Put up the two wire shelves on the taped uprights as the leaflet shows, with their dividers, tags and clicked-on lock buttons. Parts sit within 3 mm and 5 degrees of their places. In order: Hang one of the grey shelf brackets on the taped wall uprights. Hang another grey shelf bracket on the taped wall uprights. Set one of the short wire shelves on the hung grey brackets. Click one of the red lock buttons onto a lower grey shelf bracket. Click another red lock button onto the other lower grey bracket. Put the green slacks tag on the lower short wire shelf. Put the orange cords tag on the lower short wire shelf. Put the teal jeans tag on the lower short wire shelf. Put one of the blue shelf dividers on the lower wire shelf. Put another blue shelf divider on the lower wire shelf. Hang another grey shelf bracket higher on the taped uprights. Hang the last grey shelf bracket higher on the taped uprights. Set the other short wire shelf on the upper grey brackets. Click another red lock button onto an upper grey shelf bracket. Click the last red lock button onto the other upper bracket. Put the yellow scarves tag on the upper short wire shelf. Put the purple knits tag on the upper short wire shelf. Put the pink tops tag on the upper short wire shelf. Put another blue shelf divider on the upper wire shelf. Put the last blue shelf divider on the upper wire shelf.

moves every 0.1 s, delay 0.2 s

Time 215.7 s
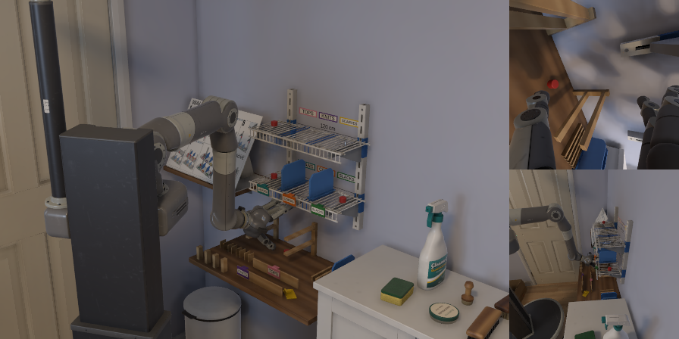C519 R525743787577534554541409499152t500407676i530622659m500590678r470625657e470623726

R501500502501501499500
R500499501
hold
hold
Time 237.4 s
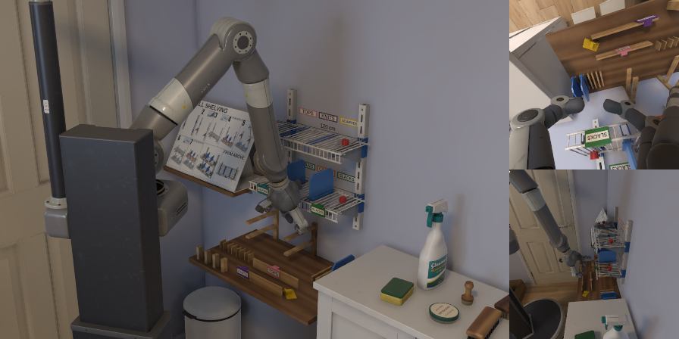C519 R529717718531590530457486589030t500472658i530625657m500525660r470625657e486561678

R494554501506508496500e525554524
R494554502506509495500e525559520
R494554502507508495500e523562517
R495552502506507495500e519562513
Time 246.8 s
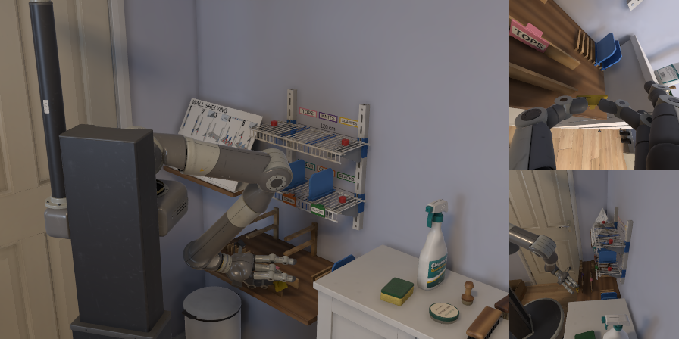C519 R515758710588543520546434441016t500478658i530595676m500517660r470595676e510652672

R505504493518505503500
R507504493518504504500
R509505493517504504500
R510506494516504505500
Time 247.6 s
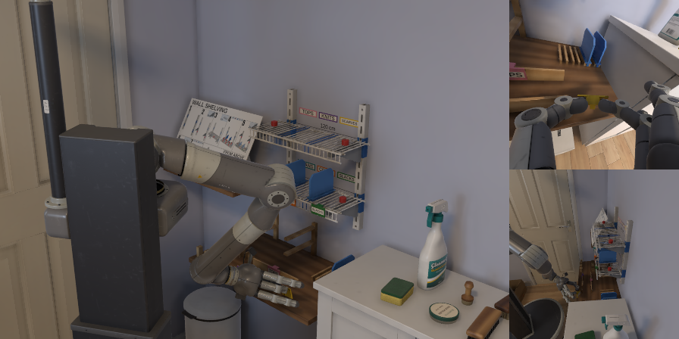C519 R521763704587540529539479410016t500478658i530595676m500517660r470595676e513655658

R503512501504500502500
R501511500501500501500
R500509500
R500505500
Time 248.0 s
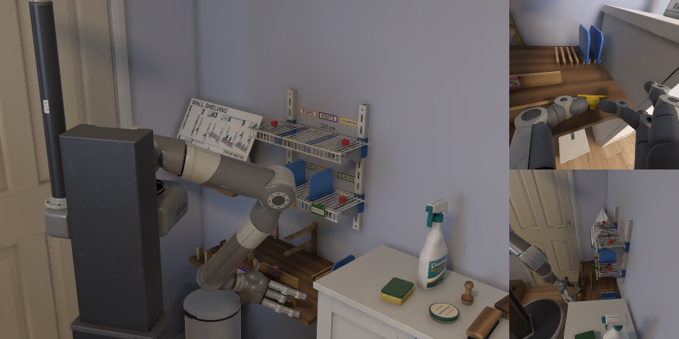C519 R524768705585541532539491408016t500478658i530595676m500517660r470595676e512657658

hold
hold
R500501500t500506497m500491496
Rt500502499m500497499
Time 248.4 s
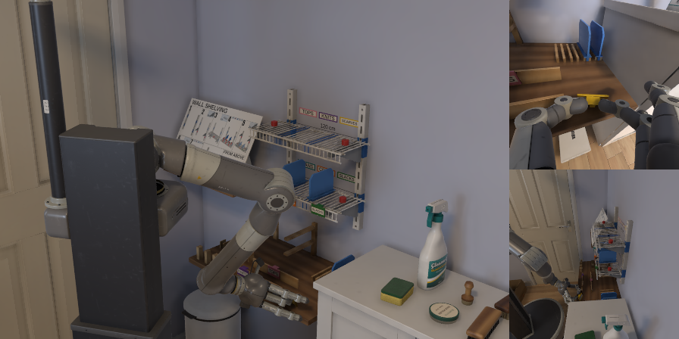C519 R524770705585541532539491408016t500478658i530595676m500517660r470595676e512658658

Rt500499500m500501500
Rt500497500m500502500
Rt500496500m500504500
Rt500493500i500508496m500508500r500508496
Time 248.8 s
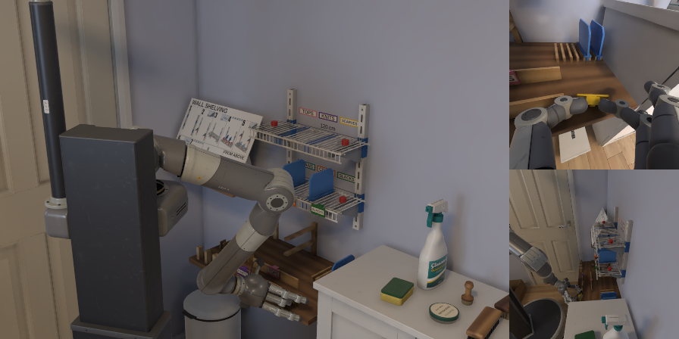C519 R524770705585542532538491408017t500477658i530595676m500517660r470595676e512658658

Rt500496500i500517491r500517491
Ri500517490r500522486
Ri500516489
Rt500501500i500514490r500513490
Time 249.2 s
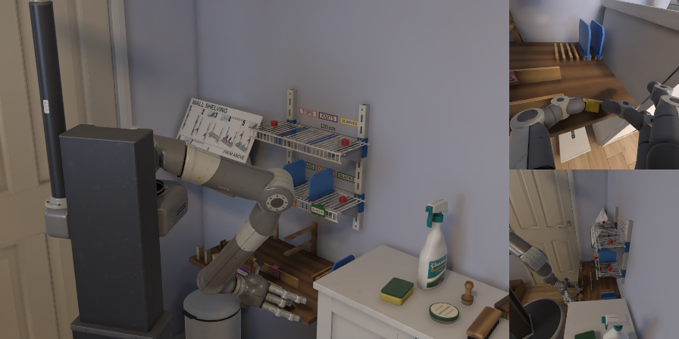C519 R524770705585542531538491408030t500472658i530609669m500525660r470610668e512658658

R495496498r500508493
R489492495i500506495r500506495
R486489494500500502500
R487488494500499504500i500502498
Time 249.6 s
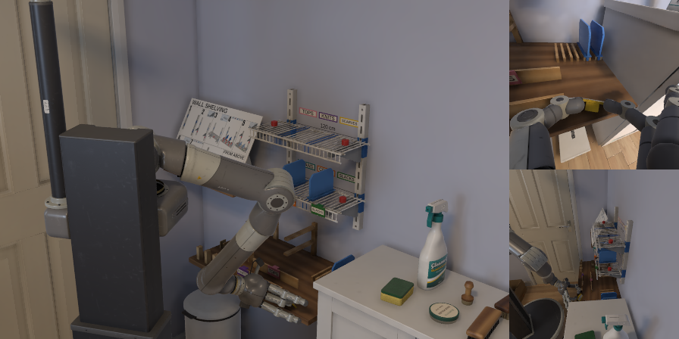C519 R522769704585542531538491408030t500472658i530623659m500525661r470622659e512658657

R493490495498498509500i500504496
R497493496497497514500
R501494498496497517500
R502495499495498518500
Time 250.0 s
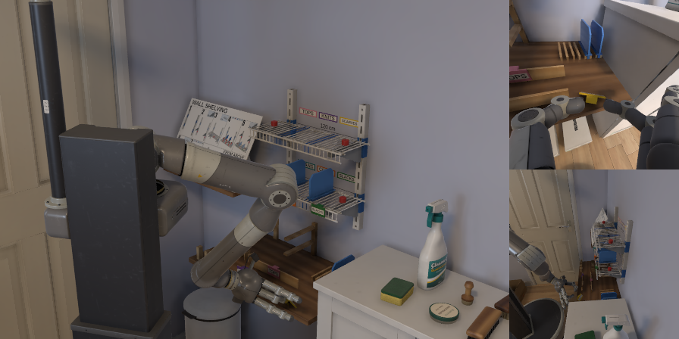C519 R518765702580551532541493409030t500473658i530622659m500525661r470625657e516646658

R502495500494499518500
R502495501494499517500
R502495501493499517500e495451514
R502495501493500517500e492452516
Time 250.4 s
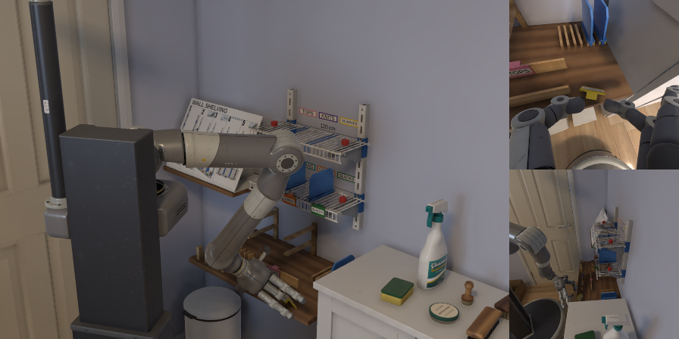C519 R518763701563571530545499410030t500473658i530622659m500525661r470625657e517624664

R502495501492500517500e490457514
R502495501492500517500e489460513
R503495502492501517500e486465518
R503497503491501516500e485472521
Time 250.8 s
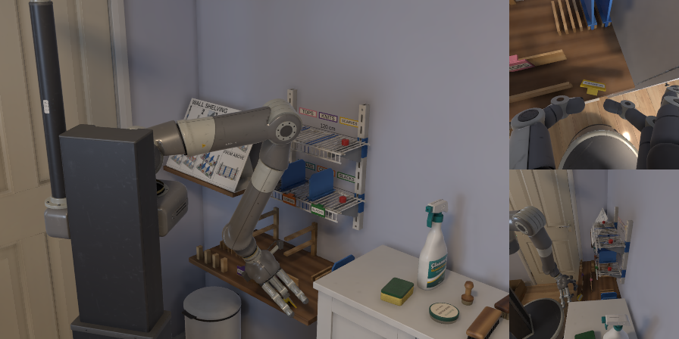C519 R518761701541589521545501411030t500473658i530622660m500525661r470625657e513605670

R503502503492501513500
R504506504494501510500
R505511503
R504513502498500502500
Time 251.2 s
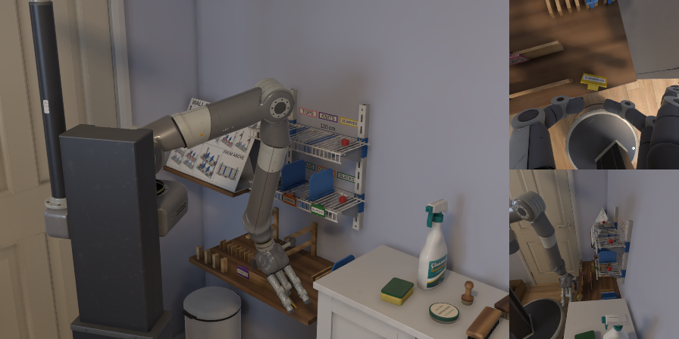C519 R519762702522597511543501410030t500473658i530622660m500525661r470625657e508598679

R502510500
hold
R500500500
hold
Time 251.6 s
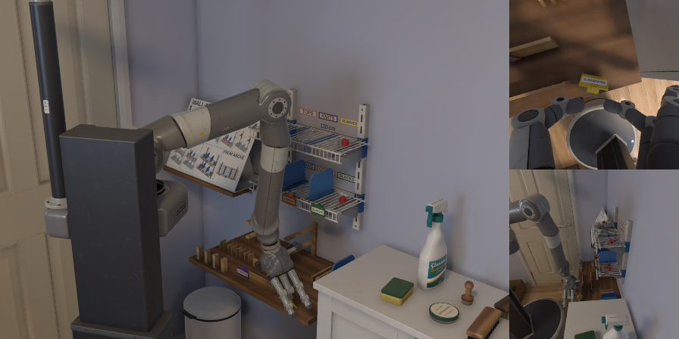C519 R520766702520597510543500410030t500473658i530622660m500525661r470625657e508601681

hold
R502504502500502500500
R503508504500504500500
R503511504500504500500
R503512503500503500500
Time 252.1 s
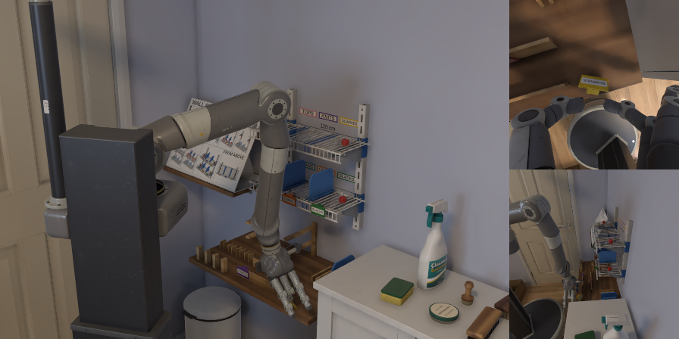C519 R521768703521597509540500409030t500473658i530622660m500525661r470625657e508603683

R503511502
R502510501
R501506501
hold
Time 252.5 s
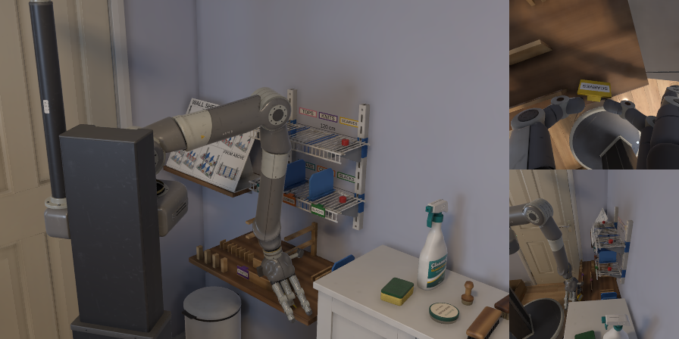C519 R522773704521597509538500407030t500473658i530622660m500525661r470625657e508608684

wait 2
Rt500504500i500503497m500495500
Rt500505500
Rm500494500
Rt500504500m500494500
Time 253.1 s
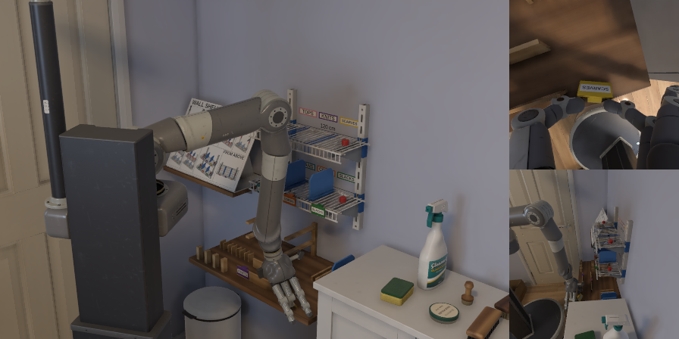C519 R522773704521597509538500407026t500474658i530622660m500523661r470625657e508608684

Rm500494500
Rt500503500m500494500
Rt500500499m500498499
Rt500503497i500501499m500494496r500495504
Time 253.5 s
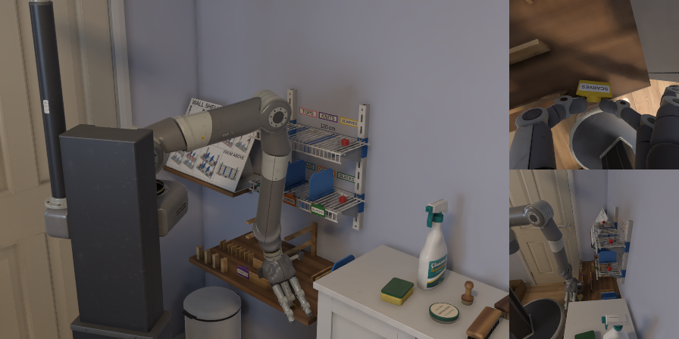C519 R522773704521597509538500407016t500478659i530621660m500517661r470625657e508608684

Rt500505495i500497503m500490493r500493506
Rt500507496i500493505m500489493r500492506
Rt500508496i500492506m500488494r500492506
Ri500492506r500492506
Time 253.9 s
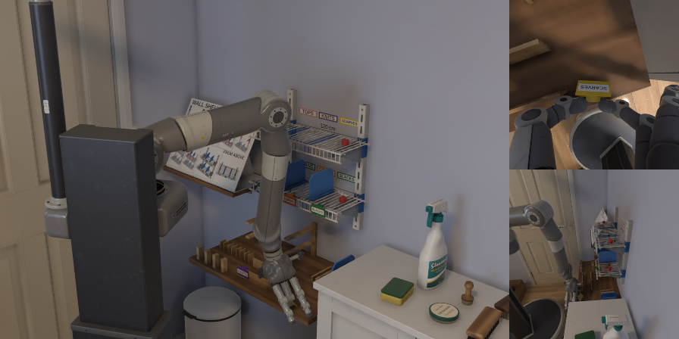C519 R522773704521597509538500407016t500477658i530619662m500517660r470620661e508608684

Ri500492505r500492505
Ri500493504r500492505
Rr500492505
Ri500494503r500492505
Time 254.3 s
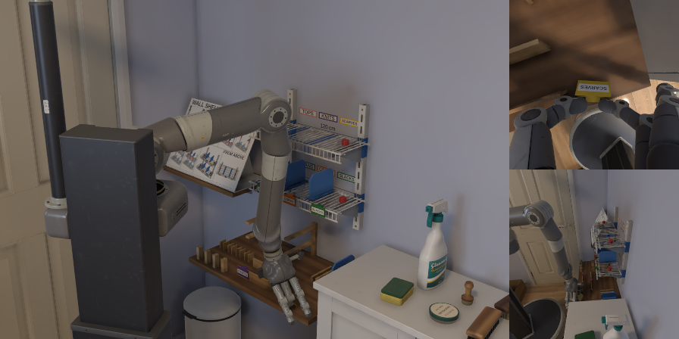C519 R522773704521597509538500408016t500477658i530606671m500517660r470609668e508608684

Ri500493504r500492504
Ri500493504r500491504
hold
hold
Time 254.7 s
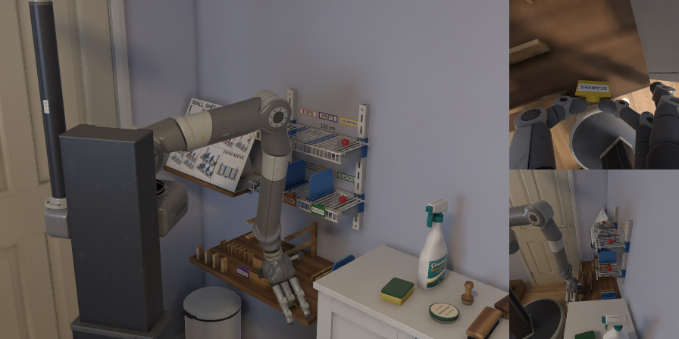C519 R522773704521597509538500407016t500477658i530600674m500517660r470599674e508608684

R500492500
R500482500
R500473501499497499500
R501468502497493499500
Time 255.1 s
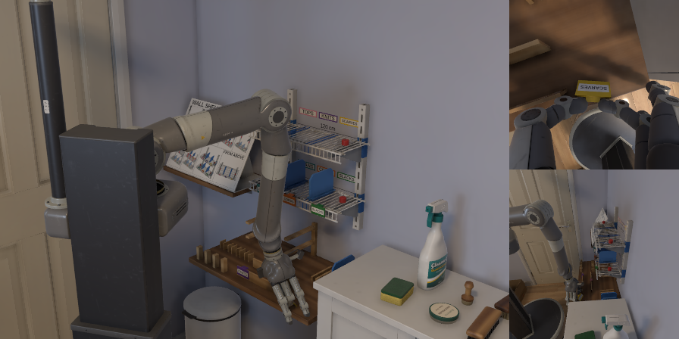C519 R522769704521597509538500408016t500477658i530598676m500517660r470595675e507604684

R501468503496488498500
R502470503494484498500
R502473502493482498500
R501475503494482497500
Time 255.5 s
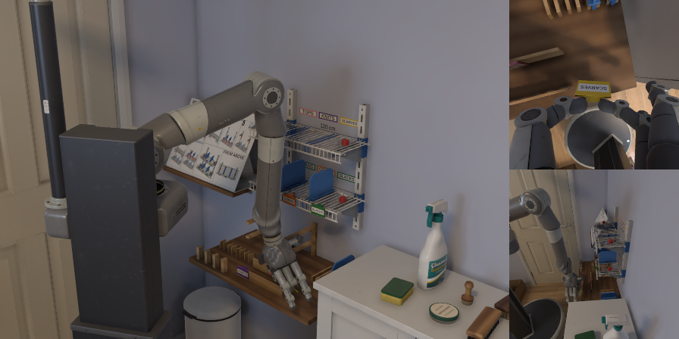C519 R522757705522597507550495414016t500477658i530598676m500517660r470595675e500591690

R500476503494482497500
R502475503494482497500
R501476503494482498500
R501476503494482497500
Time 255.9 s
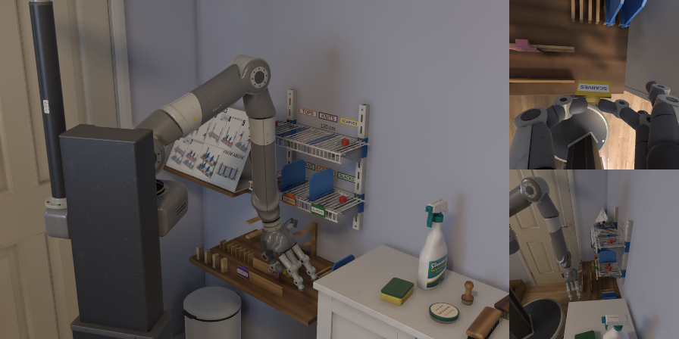C519 R523745706525597505574484434016t500477658i530597676m500517660r470595675e490580696

R501476502494482497500
R501476502494482497500
R500476502494483498500
R501476502494483497500
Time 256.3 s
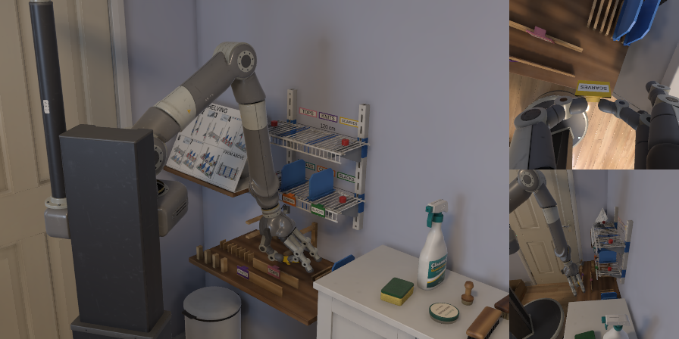C519 R524735707528596504587477456016t500477658i530597676m500517660r470595675e481572699

R501476502494483497500
R501477502494482497500
R501476502494482497500
R501476502494482497500
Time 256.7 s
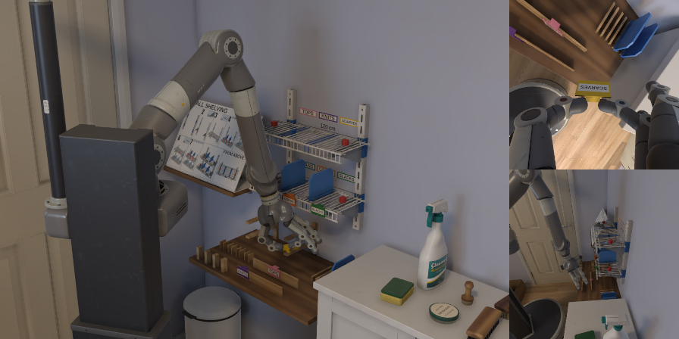C519 R524725708531595503594470483016t500477658i530597676m500517660r470595675e471564700

R501476502495483497500
R500477502495483498500
R500477501494482498500
R501476502494482497500
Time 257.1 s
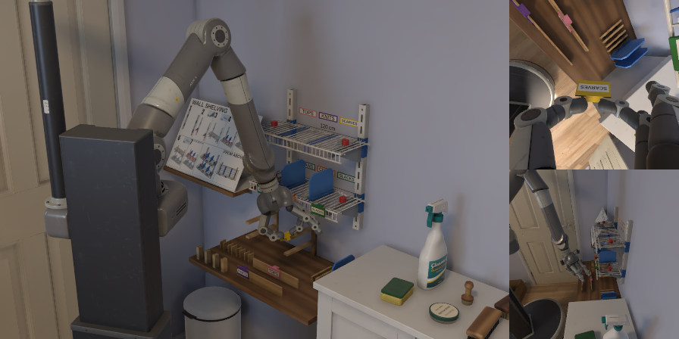C519 R524714709534594504593466512016t500477658i530597676m500517660r470595675e464556697

R501476502494482497500
R501476501494482497500
R501476501495483497500
R501476502495483497500
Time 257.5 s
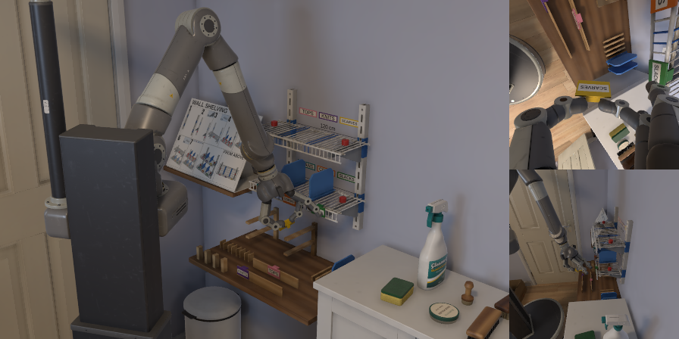C519 R524703710536593506584465540016t500477658i530597676m500517660r470595675e457549693

R500476501494482497500
R500477501494482497500
R501477501495483497500
R501476501495483496500
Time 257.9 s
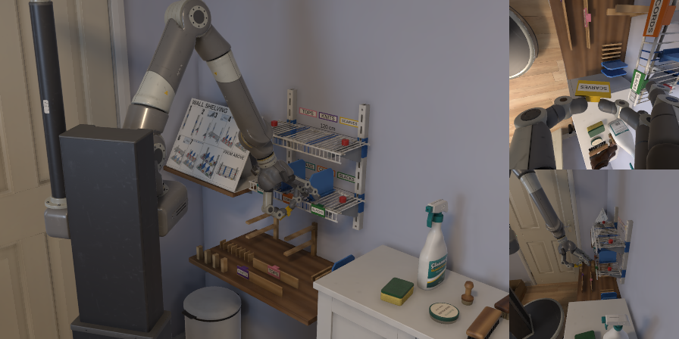C519 R525693710538592508568466564016t500477658i530597676m500517660r470595675e451543686

R501476501494482496500
R500476502494482496500
R501476502494483496500
R501476501494483496500
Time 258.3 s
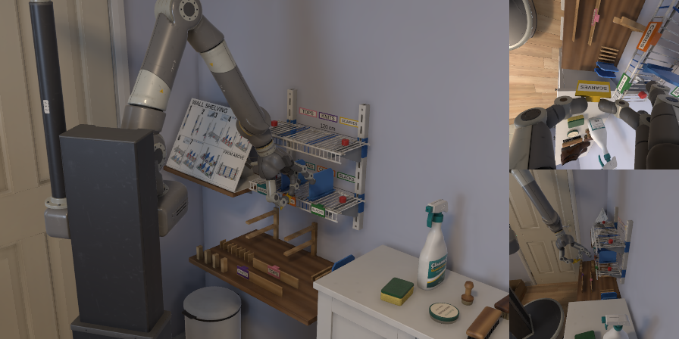C519 R525682711541591512546469583016t500477658i530597676m500517660r470595675e446537677

R500476501494483496500
R501476501495483496500
R502476502495483496500
R502475502494483496500
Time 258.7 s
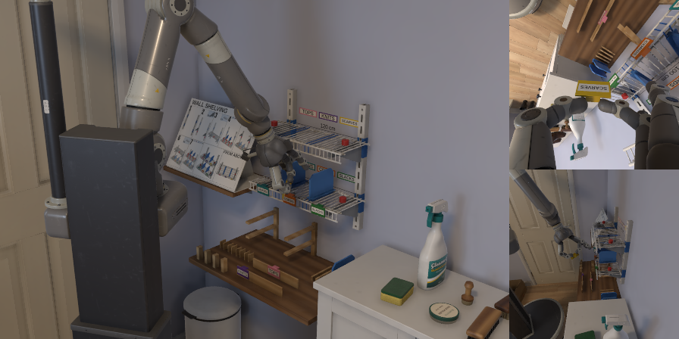C519 R525671712543589515520475595016t500477658i530597676m500517660r470595675e442533667

R503475504494482496500
R505474505495482496500
R508474506495482496500
R510475508495483496500
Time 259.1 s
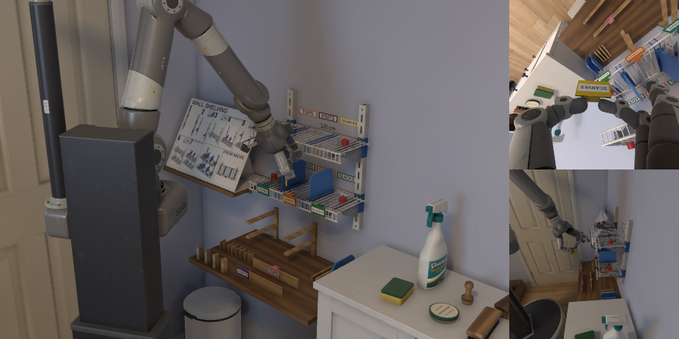C519 R527659713544588520489484598016t500477658i530597676m500517660r470595675e439530657

R514476513495482496500
R518477517494482497500
R522479519495482498500
R525481520496482498500
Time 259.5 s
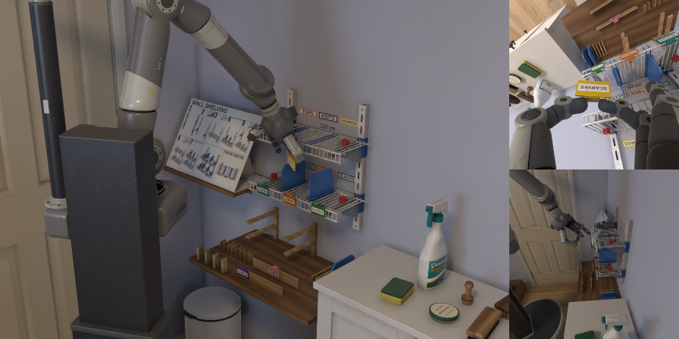C519 R532649717543587524465492593016t500477658i530597676m500517660r470595675e439530654

R527483520496482497500
R527484521496482498500
R525490519498485499500
R522496517499488499500
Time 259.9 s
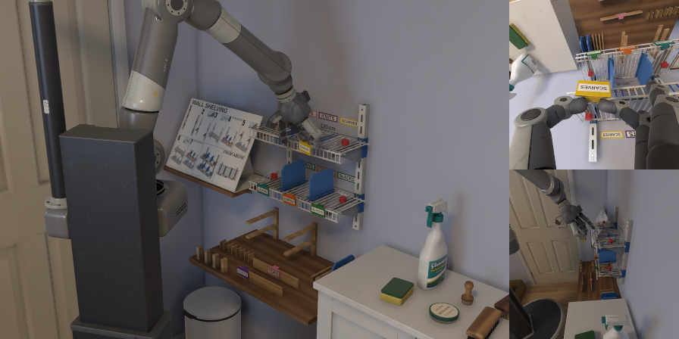C519 R543641726539588529441500581016t500477658i530597676m500517660r470595675e448532657

R517502514
R511507511500498499500
R505506506
hold
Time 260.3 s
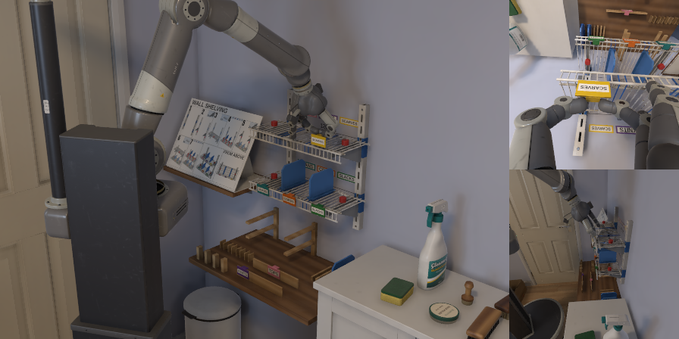C519 R552640733535588532430502572016t500477658i530597676m500517660r470595675e456535660

hold
hold
R500504499501500500500
R500508498501499501500
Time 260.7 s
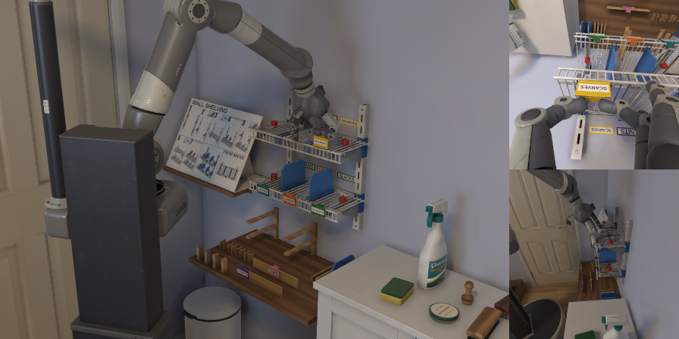C519 R552641734535588532430502571016t500477658i530597676m500517660r470595675e456535661

R500509497
R500509499
R499510501
R499510501
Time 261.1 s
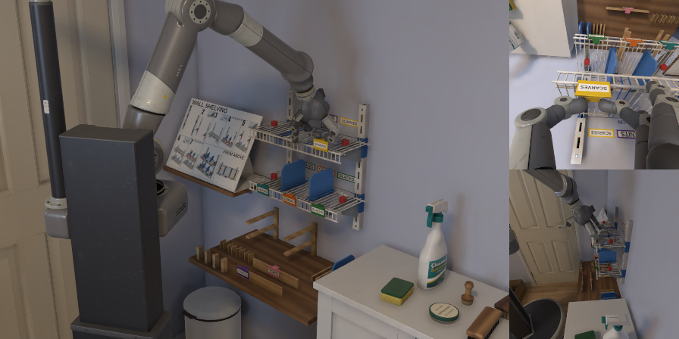C519 R552645733534588533429501571016t500477658i530597676m500517660r470595675e458536660

R500510500
R500509500
R499506500
hold
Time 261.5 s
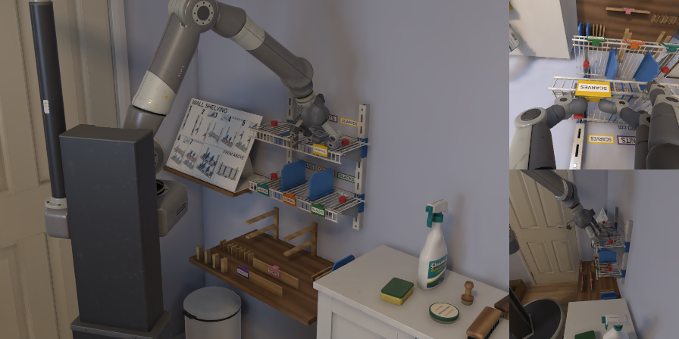C519 R552649734534588533429501571016t500477658i530597676m500517660r470595675e460537661

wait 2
R500499500t500506497i500499500m500491495r500499501
Rt500502499i500499500m500497499r500500501
R500499500t500499500i500501500m500501500r500500499
Rt500498500i500501500m500502500r500500499
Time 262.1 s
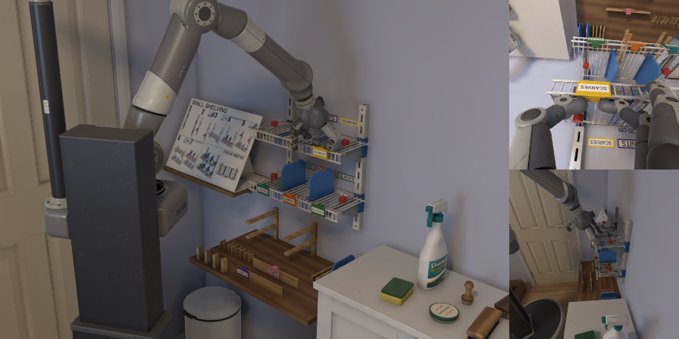C519 R552650734534588533429501571016t500477658i530597676m500517660r470595676e460537661

Rt500496500m500504500
Rt500494500i500508495m500508500r500510495
Rt500496500i500515491r500520490
Rt500498500i500516490r500518490
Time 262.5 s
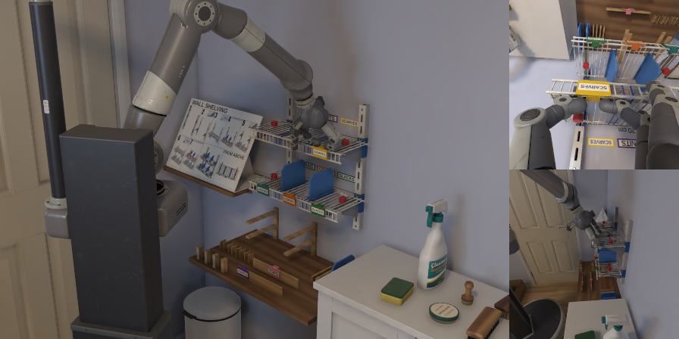C519 R552650734534588533429501571021t500475658i530598675m500519660r470595675e460537661

Ri500516489r500517489
R500498500i500513490r500512491
R499492499t500501500r500508493
R497486498i500505496r500504497
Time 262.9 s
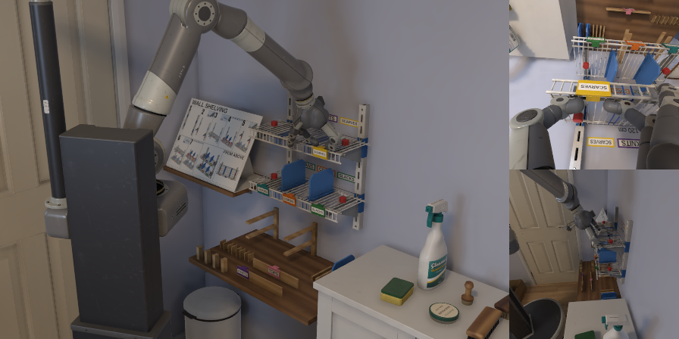C519 R552649734534588533429501571030t500472658i530618663m500525660r470619662e460537661

R494483495
R490484492
R483496492500499500500i500501498
R475510493500498501500i500502498
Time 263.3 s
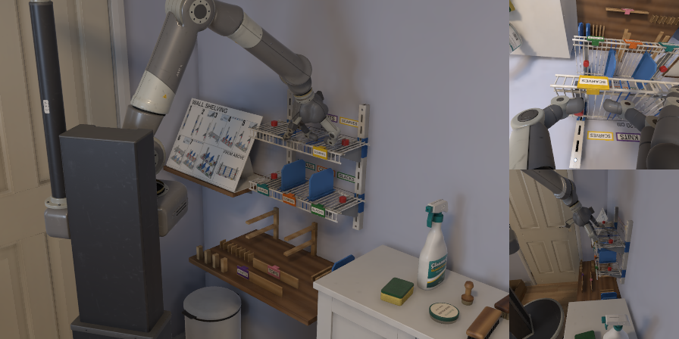C519 R550643732534588533429501571029t500473658i530623659m500525660r470624657e455534659

R470525497499497501500i500503497
R469537501499496502500i500503497
R472544505499496502500i500504496
R476546508499497502500
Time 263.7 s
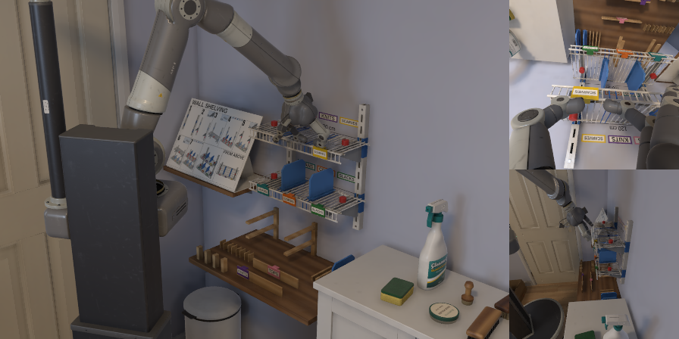C519 R539650730532588534427501568029t500473658i530622660m500525660r470624657e452533658

R477547510499498502500i500503497
R478547511499498502500
R478547511499498502500
R479548510499498502500i500503497
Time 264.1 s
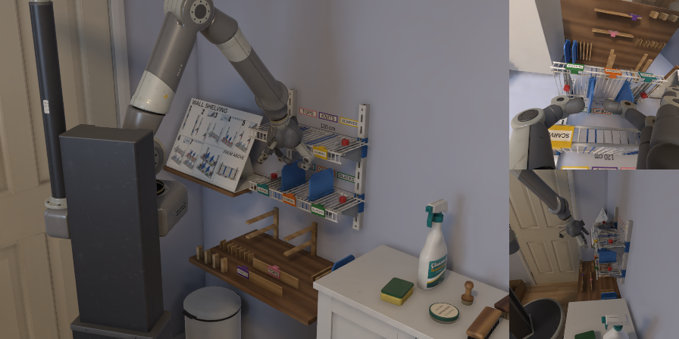C519 R528671734528590534424499565029t500473658i530621661m500525660r470624657e460538665

R479548510
R479547511499499501500i500503497
R478546511499498501500i500503497
R478547510499498501500i500503497
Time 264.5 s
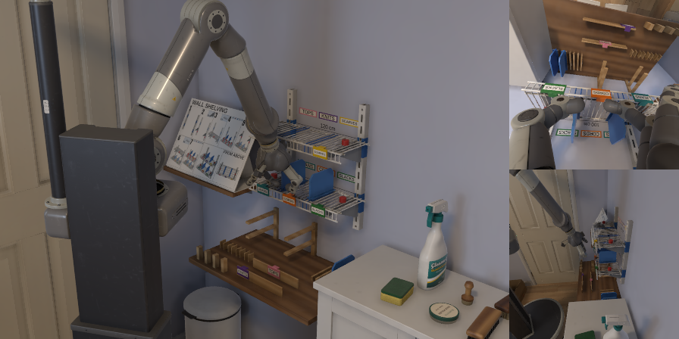C519 R518694740525591533423498563029t500473658i530619662m500525660r470624657e468547678

R478547509499499501500i500503497
R478546510499499500500i500503497
R478546511499499500500
R478547510499499500500i500505496
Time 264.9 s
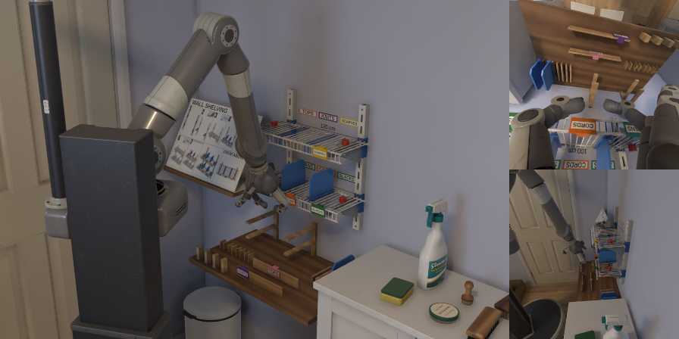C519 R509713744523592532421498562029t500473658i530617664m500525660r470624657e473559693

R478547509499499500500e506537531
R477547510499498500500i500506495e504539529
R477547509i500505496e500541529
R478546509i500504496
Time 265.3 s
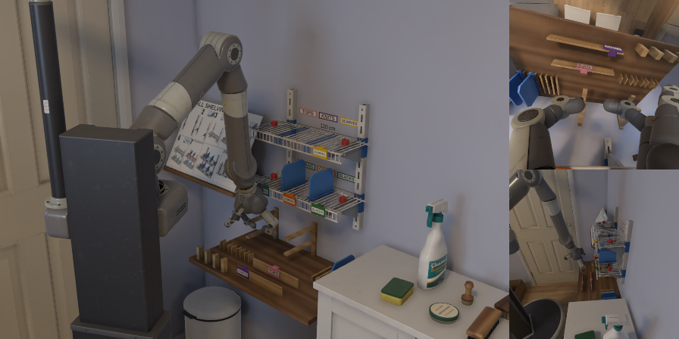C519 R500734748522593530421499561029t500473658i530620661m500525660r470624657e475576707

R482543507500499500500
R486539505
R493530503
R498520501
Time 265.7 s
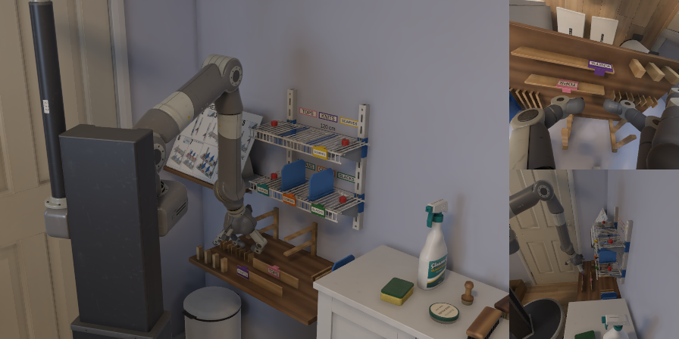C519 R491756752522593530419499559029t500473658i530624657m500525660r470624657e474593718

R500509500
hold
hold
R499504499500500498500
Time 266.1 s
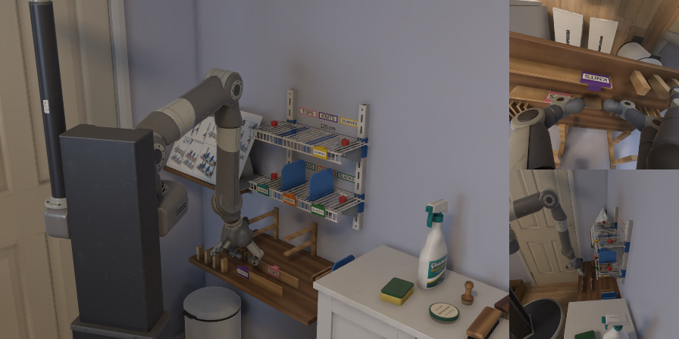C519 R490761753522593530419499559029t500473658i530624657m500525660r470624657e474599719

R499509498501501498500e499511504
R499512499501501498500e503513502
R500511499e502512502
R499510499e501510502
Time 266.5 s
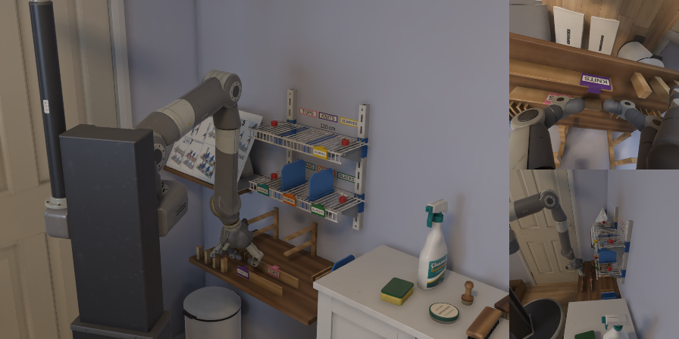C519 R490764752524592531420501560029t500473658i530624657m500525660r470624657e474602721

R500508500e503508500
Re500505501
R500501500
hold
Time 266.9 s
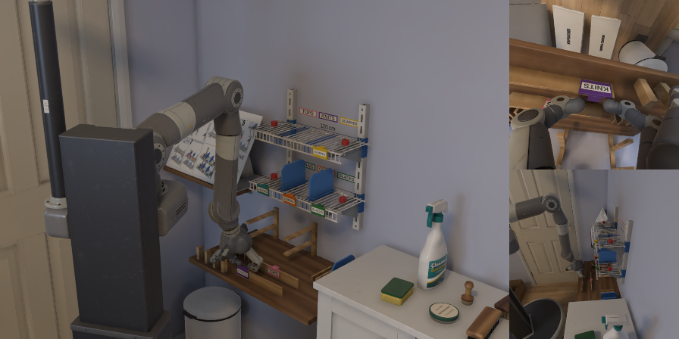C519 R490768752524592531420501560029t500473658i530624657m500525660r470624657e475606721

hold
hold
R500501500t500504500m500496500
Rt500505500m500495500
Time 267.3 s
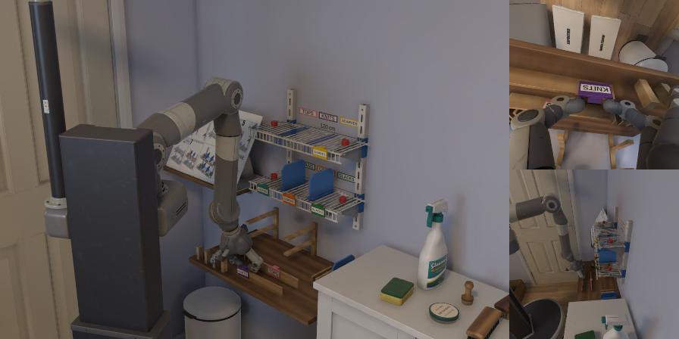C519 R490768752524592531420501560029t500473658i530624657m500525660r470624657e474606721

Rm500495500
Rt500503500m500495500
Rt500503500m500495500
Rt500503500m500495500
